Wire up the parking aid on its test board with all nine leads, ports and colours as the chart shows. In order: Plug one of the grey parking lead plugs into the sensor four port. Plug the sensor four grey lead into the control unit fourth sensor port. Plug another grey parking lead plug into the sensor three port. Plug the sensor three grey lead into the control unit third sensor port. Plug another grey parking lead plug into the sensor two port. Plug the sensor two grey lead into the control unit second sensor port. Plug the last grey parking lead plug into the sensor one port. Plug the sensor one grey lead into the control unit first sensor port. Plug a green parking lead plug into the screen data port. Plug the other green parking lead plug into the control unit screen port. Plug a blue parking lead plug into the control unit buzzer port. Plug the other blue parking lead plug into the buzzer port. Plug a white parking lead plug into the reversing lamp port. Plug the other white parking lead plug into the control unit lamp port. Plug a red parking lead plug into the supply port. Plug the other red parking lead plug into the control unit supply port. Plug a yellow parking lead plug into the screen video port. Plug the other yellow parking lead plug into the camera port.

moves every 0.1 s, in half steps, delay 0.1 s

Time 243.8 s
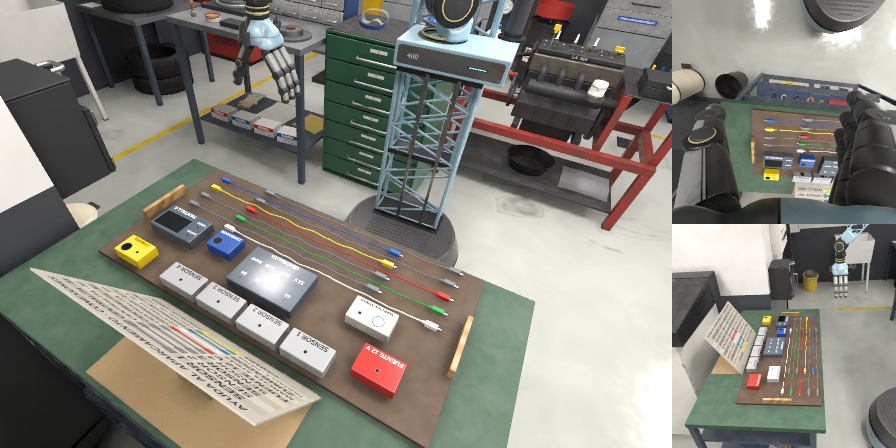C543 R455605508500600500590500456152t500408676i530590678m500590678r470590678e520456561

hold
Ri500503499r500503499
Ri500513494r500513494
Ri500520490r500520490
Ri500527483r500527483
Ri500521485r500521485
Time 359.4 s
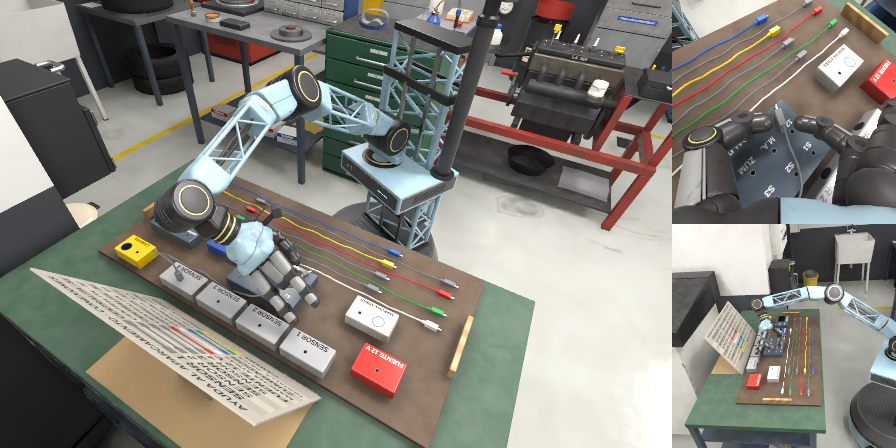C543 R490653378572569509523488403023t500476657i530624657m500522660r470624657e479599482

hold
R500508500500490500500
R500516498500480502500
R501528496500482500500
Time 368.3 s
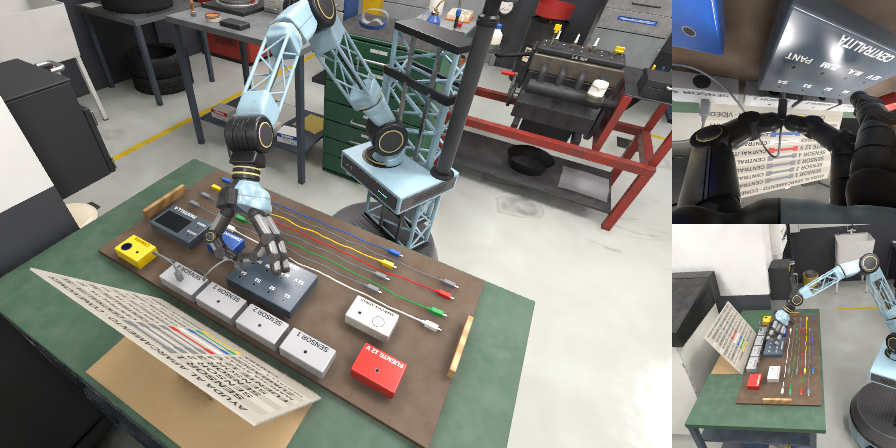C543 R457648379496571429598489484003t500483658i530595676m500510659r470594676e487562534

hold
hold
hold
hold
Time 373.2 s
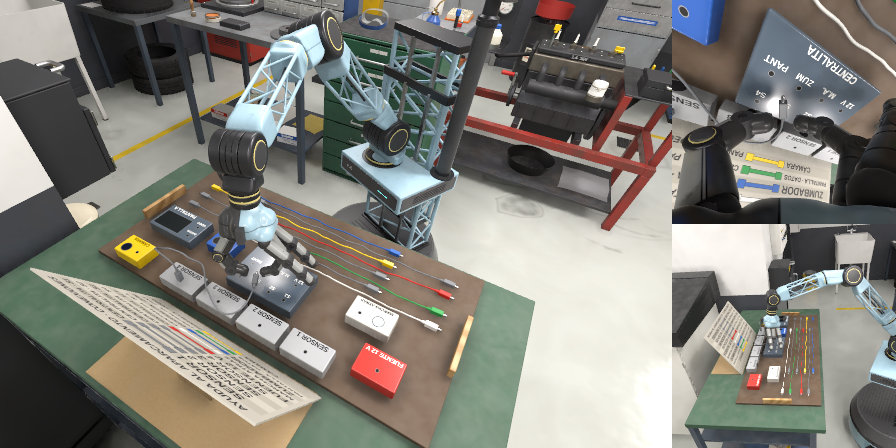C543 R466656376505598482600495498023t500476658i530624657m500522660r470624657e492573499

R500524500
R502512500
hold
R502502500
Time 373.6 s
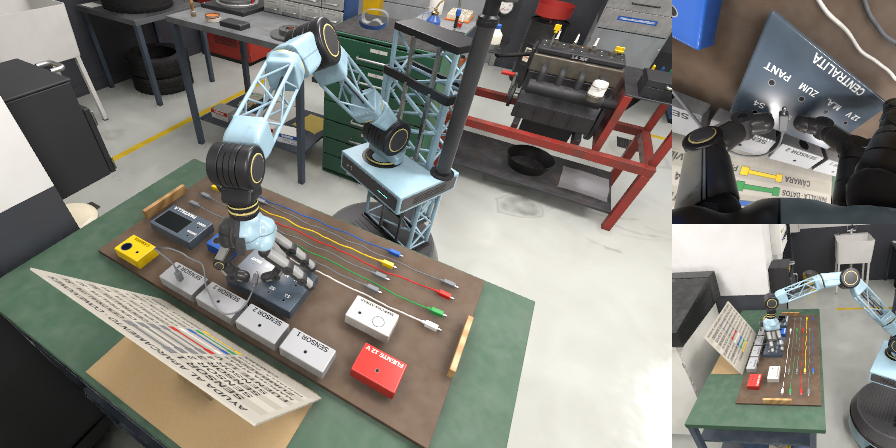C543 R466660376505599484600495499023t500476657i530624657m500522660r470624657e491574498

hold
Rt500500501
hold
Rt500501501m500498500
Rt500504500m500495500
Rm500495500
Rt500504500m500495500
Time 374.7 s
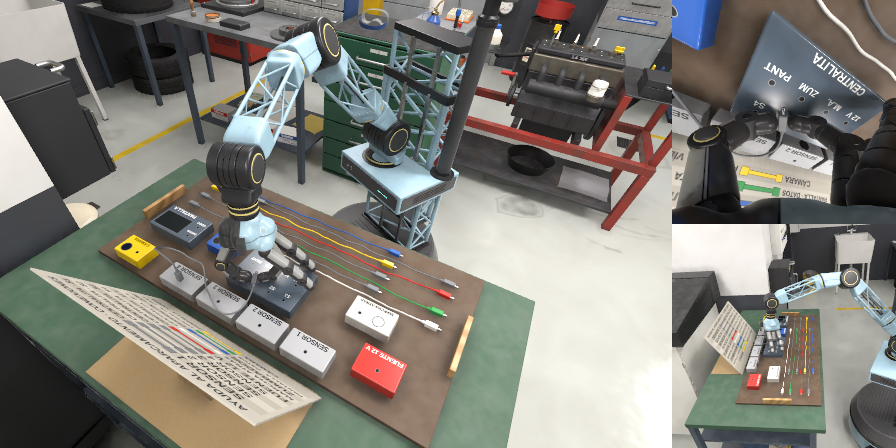C543 R466660376505599484600495499009t500481658i530624657m500514661r470624657e491574498

Rt500501499i500498502m500496497r500498502
Rt500504498i500493506m500491495r500494505
Rt500506497m500489494r500493506
Ri500492506r500492506
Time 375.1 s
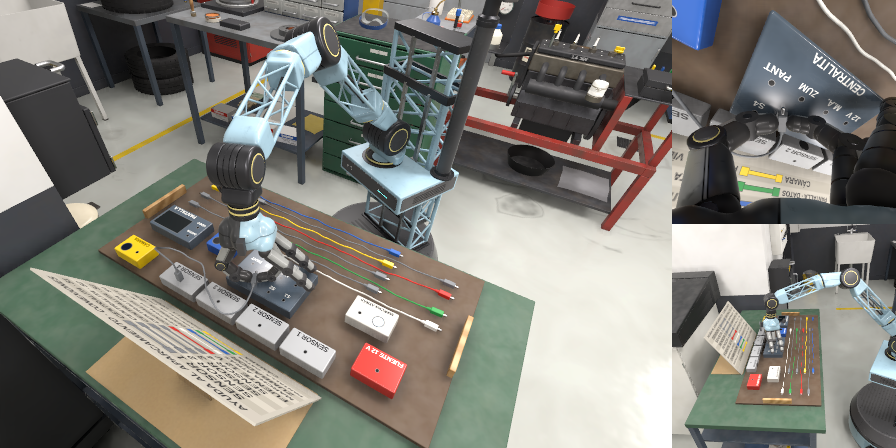C543 R466660376505599484600495499008t500481657i530621660m500512659r470621660e491574498

R502500500t500507497i500492506m500490495r500492506
R502488500500504500500i500492506r500492506
R506474501502510500500i500492505r500492505
R516468503502522500500i500492505m500489495r500492505
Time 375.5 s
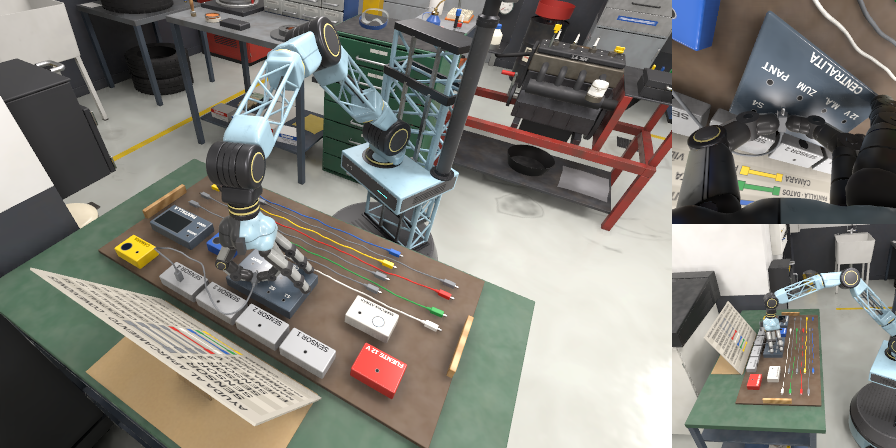C543 R466659376505599484600494497007t500482657i530613666m500512659r470611667e491574498

R526470503502536500500i500492505r500492505
R533478506504548501500i500492505r500492505
R540486505504556501500i500492505m500489494r500492504
R542492505504560503500i500492504r500494503
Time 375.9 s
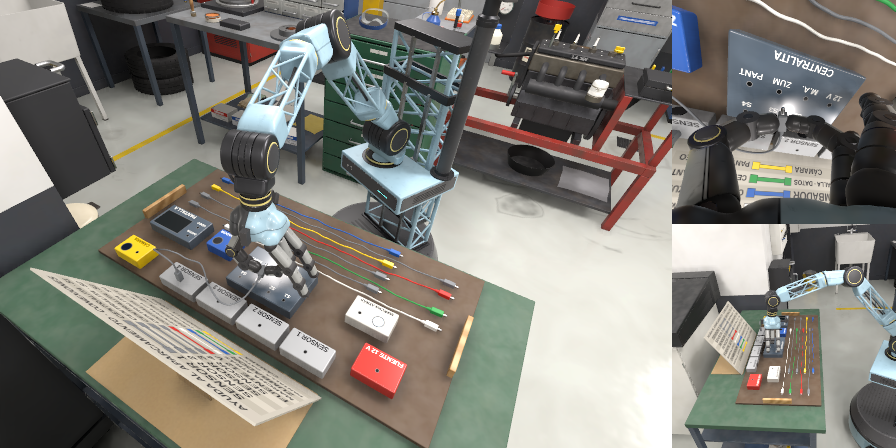C543 R473653377500599486593495465007t500482657i530602673m500512660r470600674e500568498

R542496505502562502500
R542500505500562502500r500496501
R542502505500560502500i500497501r500497501
R544504506500560502500
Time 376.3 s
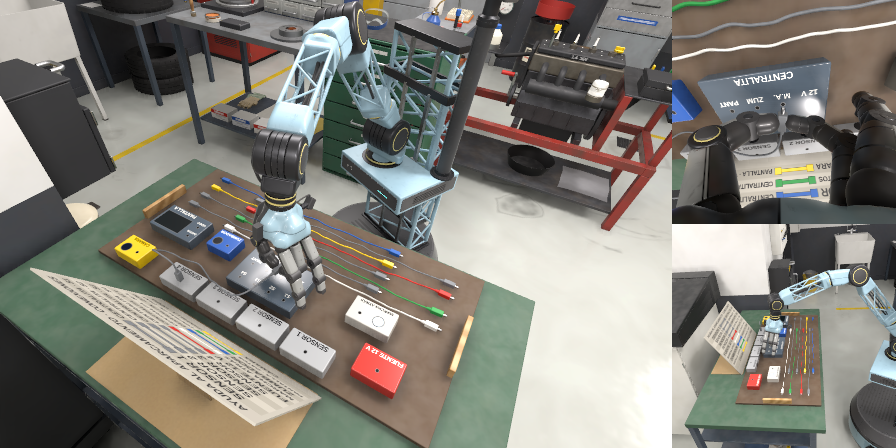C543 R481653378493599488569496428007t500482657i530596676m500512660r470595676e511563497

R542508505498558502500
R537514507498554502500
R532518504498544502500
R522526502498530502500
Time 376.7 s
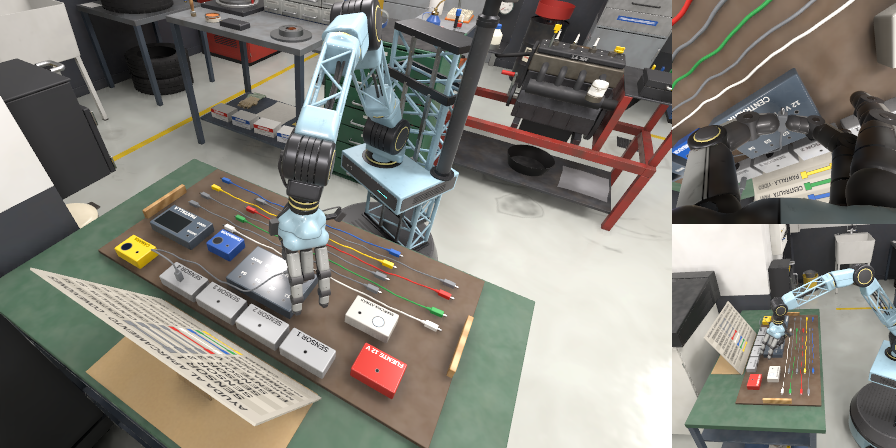C543 R489656379488599490537495407007t500482657i530594676m500512660r470594676e519560496

R512528502498518502500
R506518503
R502506500500502500500
hold
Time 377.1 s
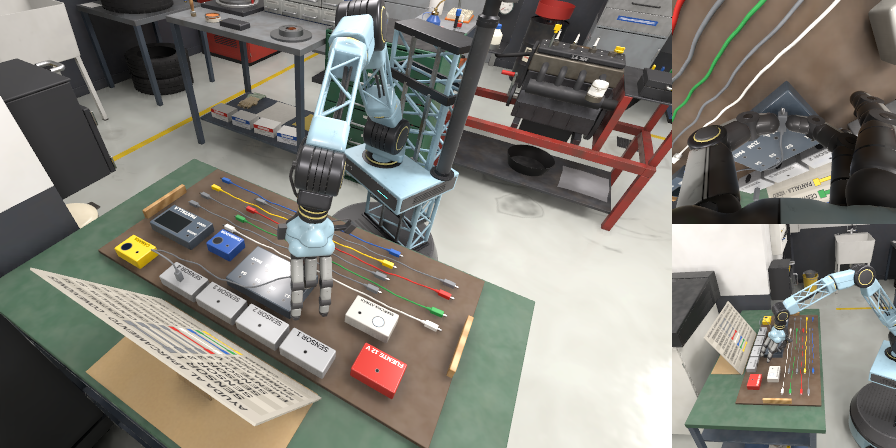C543 R491660379486599490529495404007t500482657i530594676m500512660r470594676e521560495

hold
Rt500505498m500492496
Rt500502500m500497499
Rt500499500m500500501
Rm500501500
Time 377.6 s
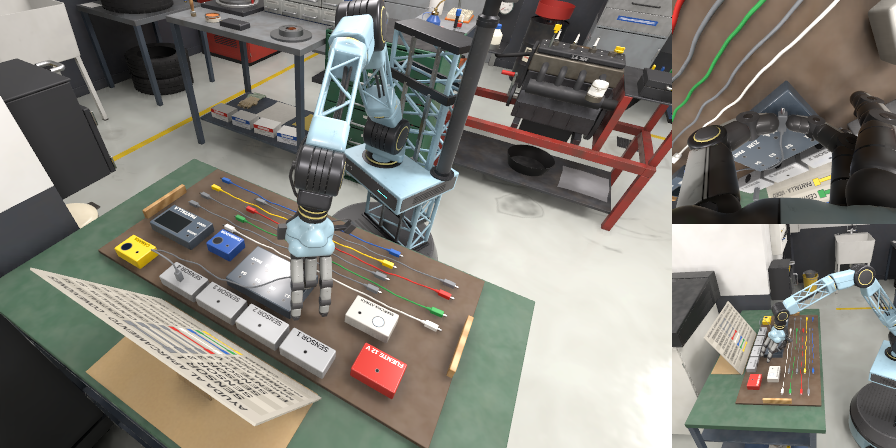C543 R491660379486599490529495404008t500481658i530594676m500513661r470594676e521560495

Rt500499499
Rm500501499
Rt500497500m500503499
Rt500492501i500510495m500509499r500510495
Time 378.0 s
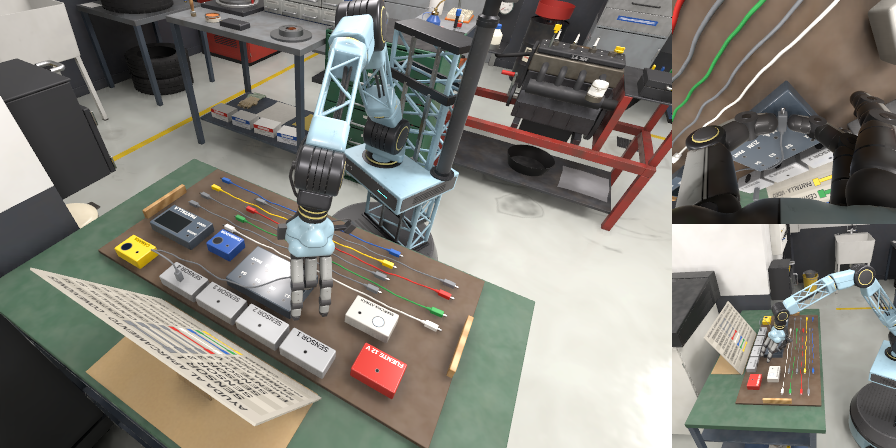C543 R491660379486599490529495404012t500480657i530594676m500515660r470594676e521560495

Rt500493500i500519489r500517491
Rt500497500i500520488m500505500r500517490
Ri500518488r500516489
Rt500502500i500512491r500513490
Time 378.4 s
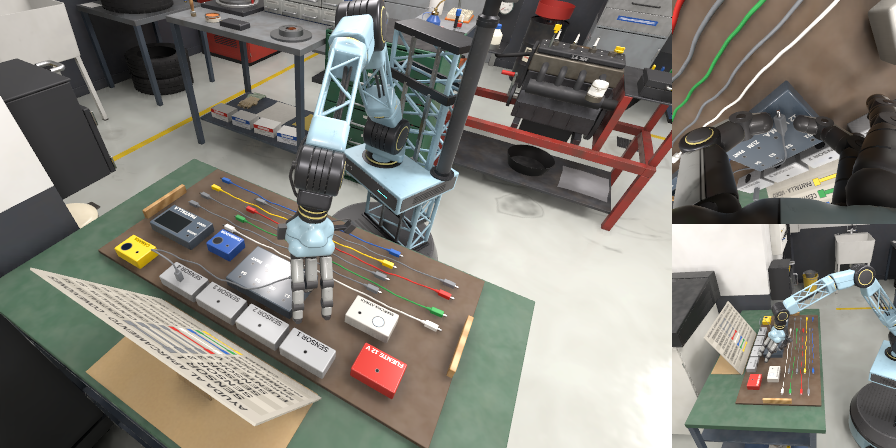C543 R491660379486599490529495404025t500474657i530613666m500522660r470611667e521560495

Rt500501501i500508494r500510493
Rr500506495
R500498502500500498500i500502498r500503498
R498482502502500490500
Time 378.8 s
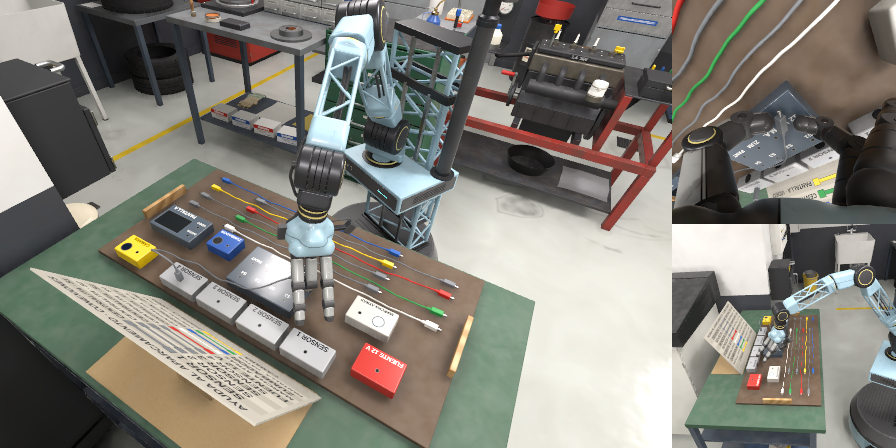C543 R491660379487599490529495404024t500475658i530624658m500522660r470622659e520560495

R494468499505498481500i500501499r500504496
R490468498510496467500i500505496r500503498
R491478496514494456500r500502498
R489484496516494446500i500502498
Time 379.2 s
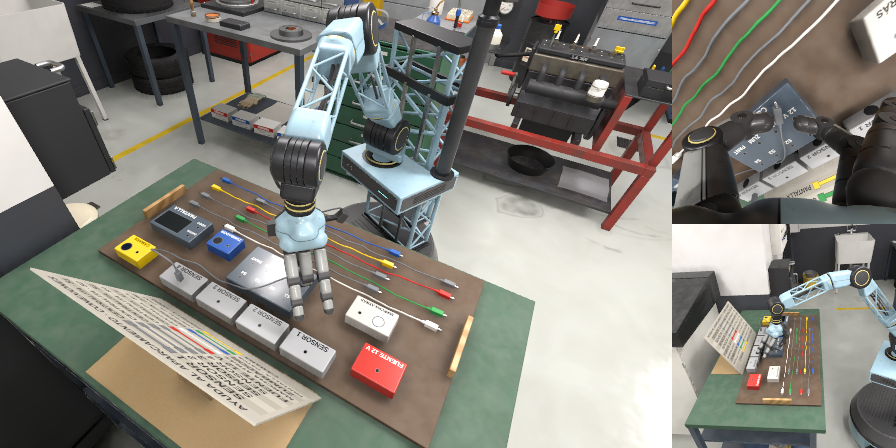C543 R490654379503600495530494405024t500475658i530624658m500522660r470624658e515563494

R489490496515494440500
R486496498515494438500
R486500498515494440500
R490502498514494446500
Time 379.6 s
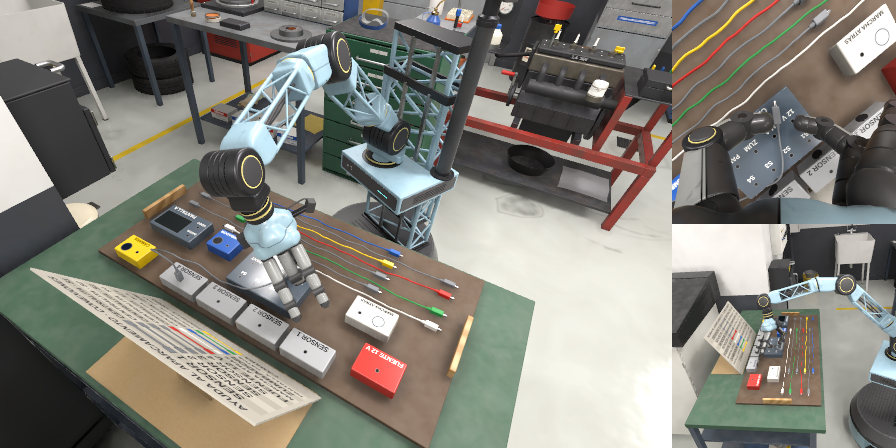C543 R488652378546589507532491406024t500475658i530625656m500522660r470625657e494583483

R492504499513496451500
R494506499509496459500
R496510497508498469500
R498508500505498481500
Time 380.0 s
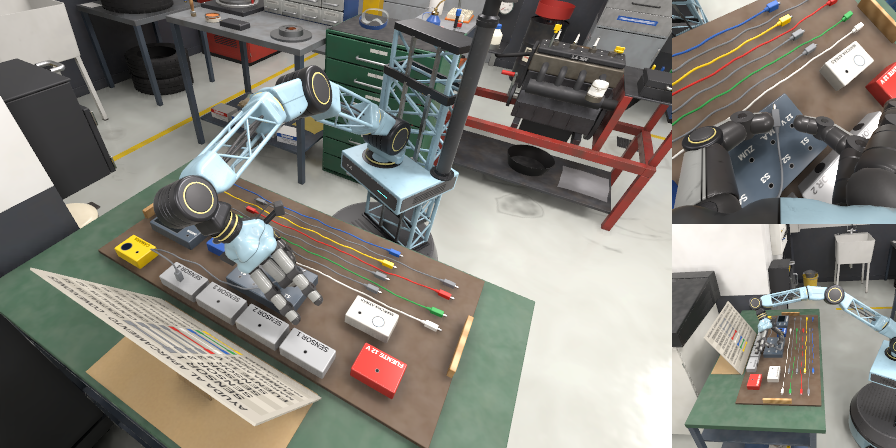C543 R488653378568572514532488406024t500475658i530625656m500522660r470625657e485599476

hold
hold
hold
hold
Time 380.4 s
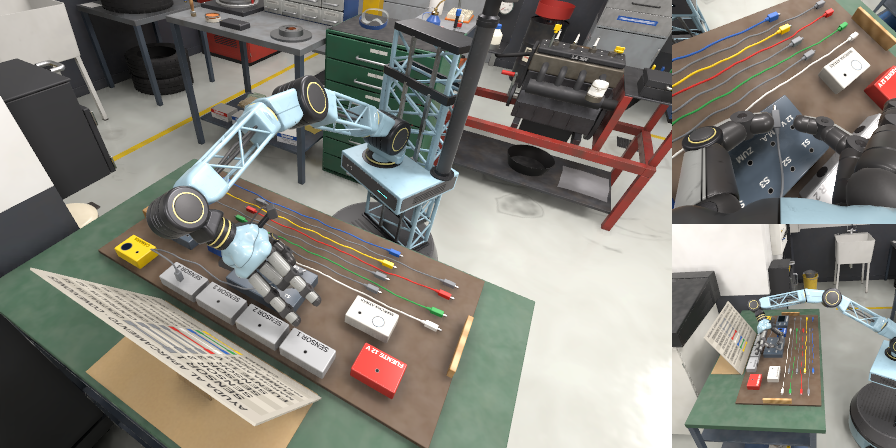C543 R488653378571569515532488406024t500475658i530625656m500522660r470625657e484602475

R497512508500502498500
R492522513500504498500
R492526511
R497524504
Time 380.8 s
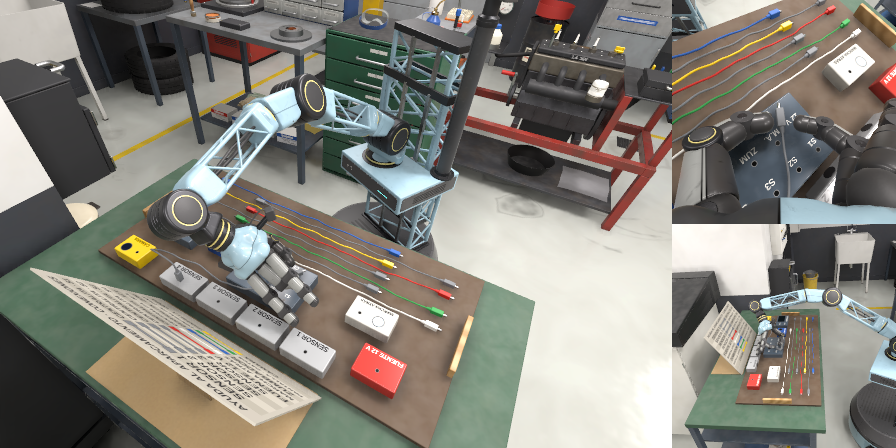C543 R486656380572568514530487405024t500475658i530625656m500522660r470625657e482601477

R500516500
hold
R500502500
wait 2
Rt500503500m500497500
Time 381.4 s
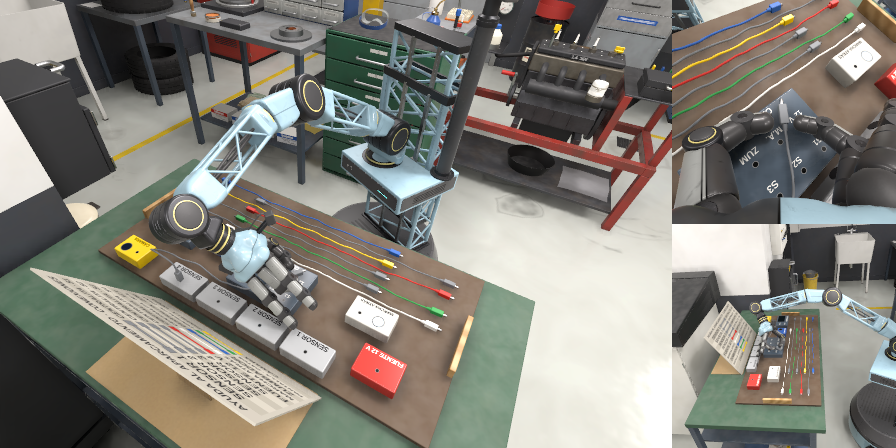C543 R486659380572568514530488405023t500475658i530625656m500522660r470625657e482602477

R500502500t500505500m500495500
hold
Rt500504500m500495500
Rt500503500m500495500
Rt500503500m500495500
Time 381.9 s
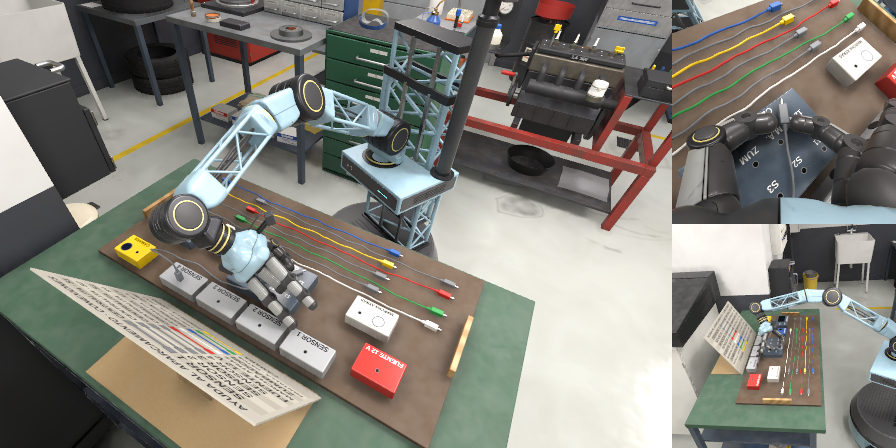C543 R486659380572569514530488405013t500480658i530625656m500516660r470625657e482602477

Rt500503500m500495500
Rt500501500m500501500
Rt500504497i500496503m500492495r500497503
Rt500510494i500493506m500483489r500493506
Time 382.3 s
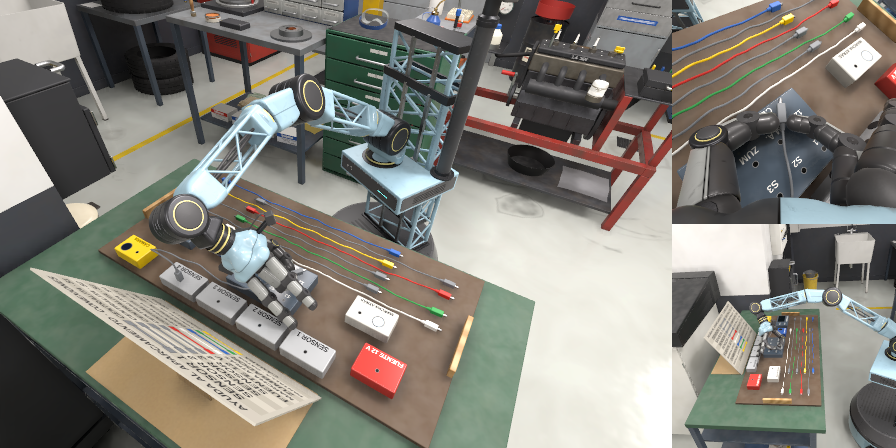C543 R486659380572569514530488405009t500482658i530625657m500514660r470625657e482602477

Rt500511493i500493506m500480488
R500500500t500513492i500492506m500480487r500492506
Ri500492506m500479487r500492506
Rt500515491i500492506m500477486r500492506
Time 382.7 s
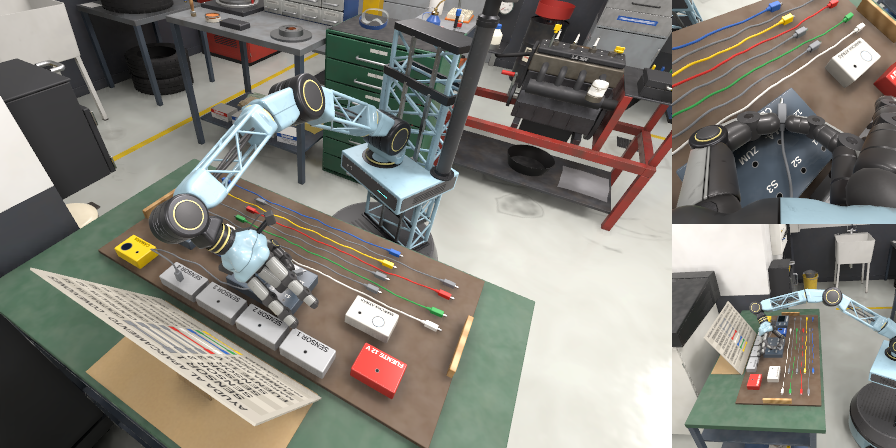C543 R486659380572569513530487406005t500483657i530617663m500511658r470620661e481601477

Ri500492505r500492506
Ri500492505
Ri500492505r500492505
Ri500492505r500492505
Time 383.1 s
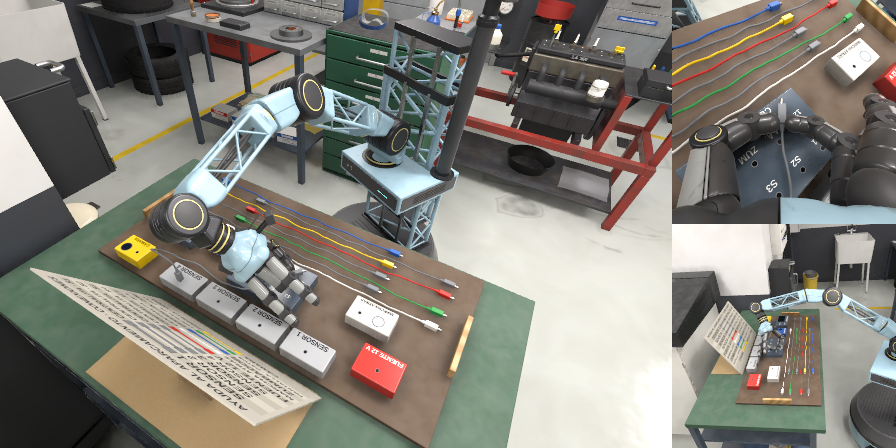C543 R486659379572569513530486406005t500483658i530607670m500511659r470616664e481601477

hold
hold
R500500502m500478486r500492505
R500492502
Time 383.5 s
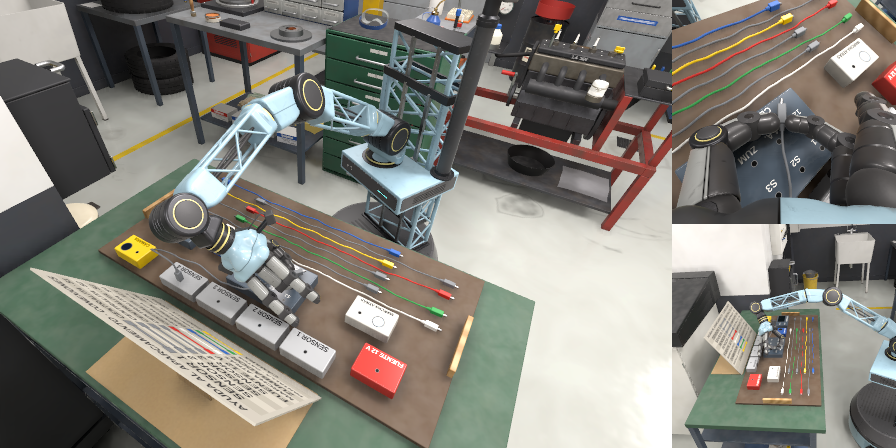C543 R486658379572569512530486406005t500483658i530599675m500511659r470615665e481601477

R500484502r500492505
R498474500t500513493i500499500m500482490r500492505
R498470500t500509495i500497501m500487494r500492505
R498470498t500507496m500490495r500491504
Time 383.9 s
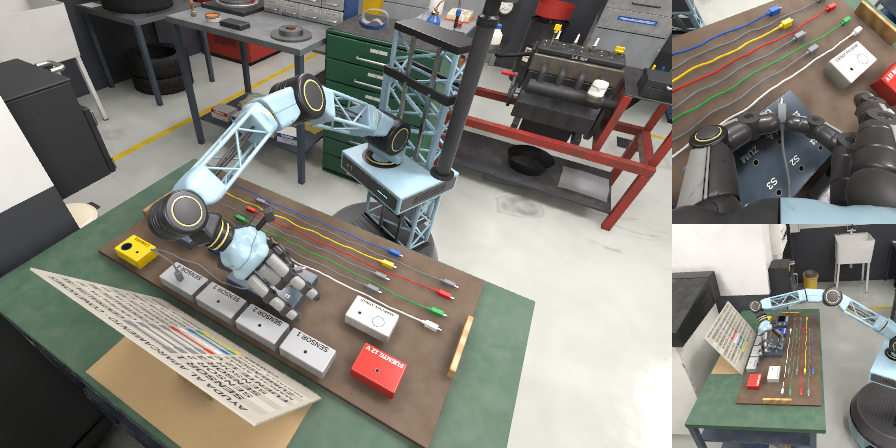C543 R486655379572569513530487405005t500483658i530598675m500511659r470603672e482601477

R498472498i500497501r500492504
R498478500r500494503
R498486500
hold
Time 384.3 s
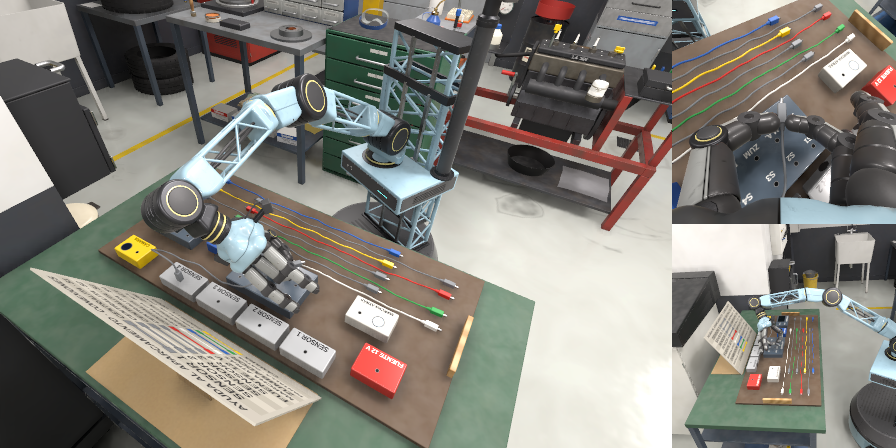C543 R486650379571569514530487405005t500483658i530594677m500511660r470594677e483601476

hold
Rr500501499
hold
R496488501494498501500
R489466502483494503500
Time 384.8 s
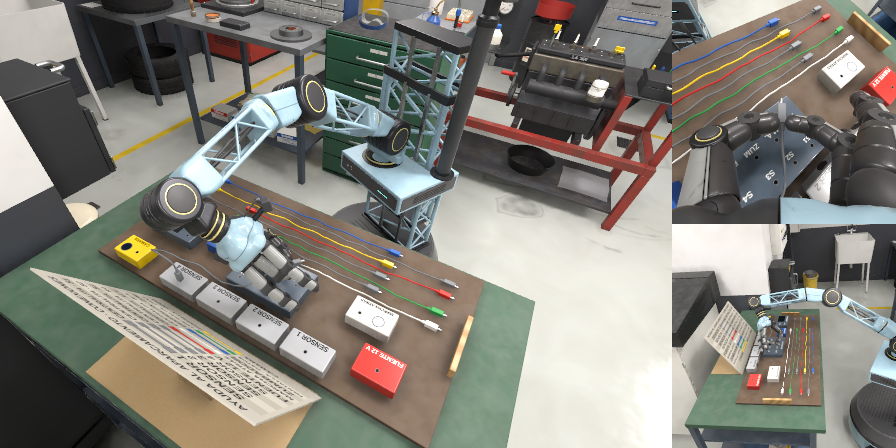C543 R485649379572568514530487405005t500483658i530594677m500511660r470594676e483601475

R481448503470488507500
R477444502459482511500
R473448501451478514500t500509494m500488493
R469454503444476519500t500510494m500485492
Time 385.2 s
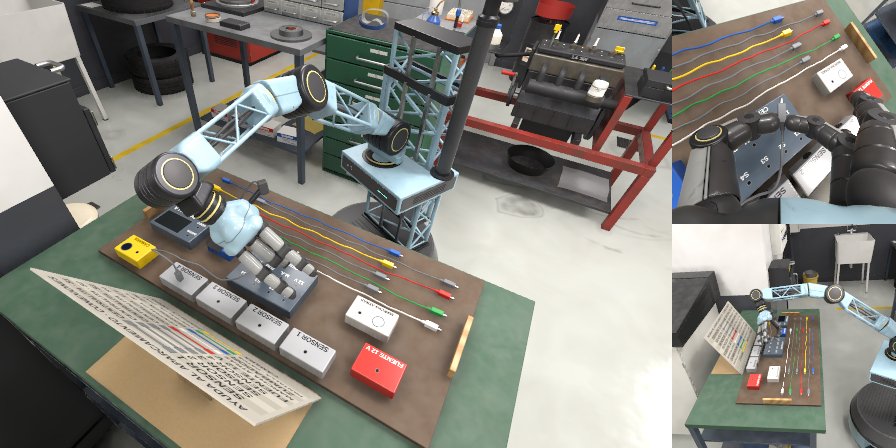C543 R481640379567574504541468414005t500483658i530594677m500511660r470594676e483593483

R469468505442474520500t500512493m500483490
R471478505443472522500t500513491m500481488
R471488503445470525500t500515490m500479486
R471494503446470527500m500478486
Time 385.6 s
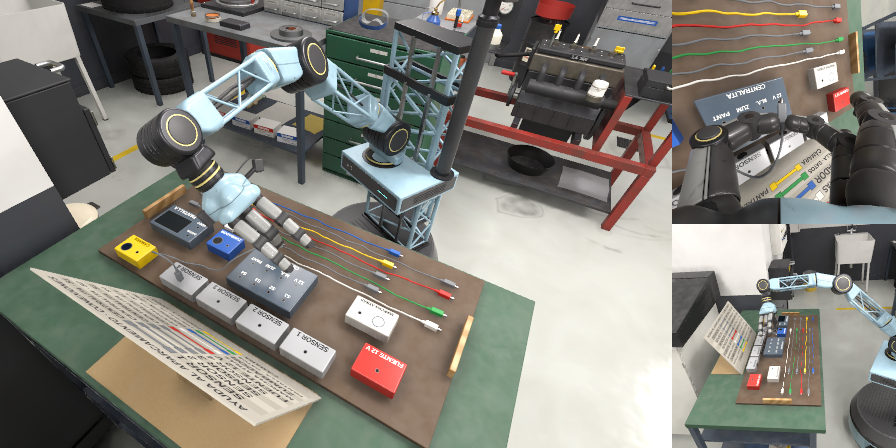C543 R475634379556581484561446442005t500483658i530594677m500511659r470594676e483581498

R471500503446472529500t500517490m500476486
R471504505448472531500
R471508505449472534500
R471512503451472536500
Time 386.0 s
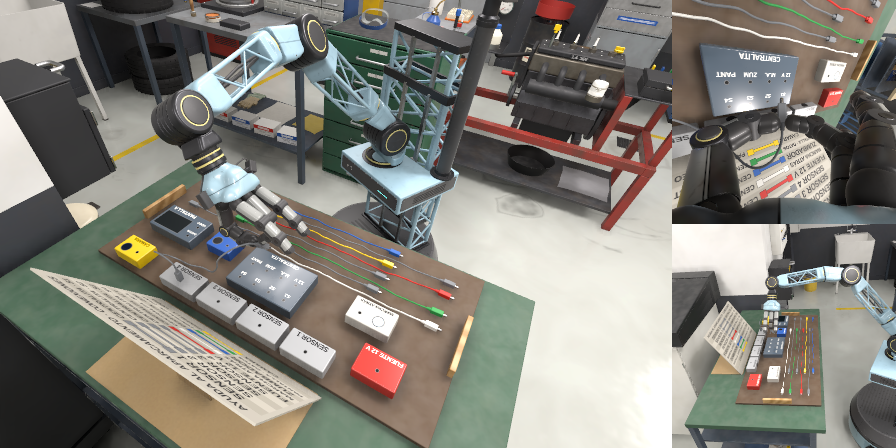C543 R469634379544582465582447479005t500483658i530594677m500511660r470594676e482573513

R471522503451472538500e498474569
R469530503452472540500e492482568
R469538503459474539500
R469540505463478536500
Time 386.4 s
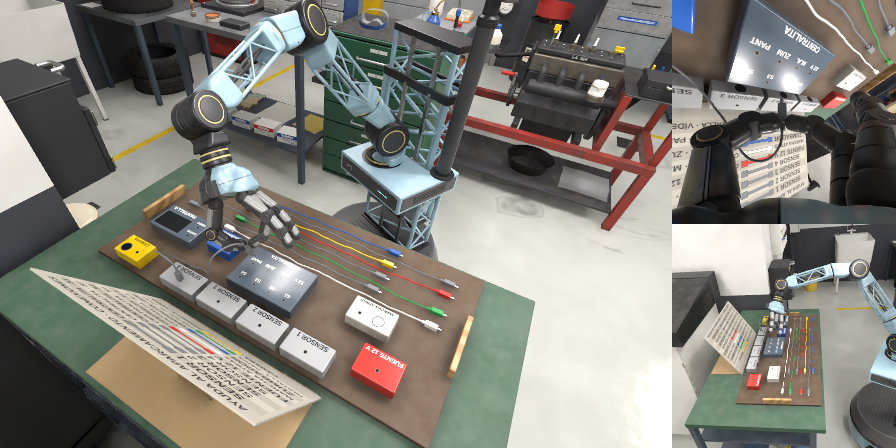C543 R462639379532578445595470512005t500484658i530594677m500511660r470594676e480570526

R475544504470484529500
R477546502480490521500
R484538499488494510500
R492520499495498505500
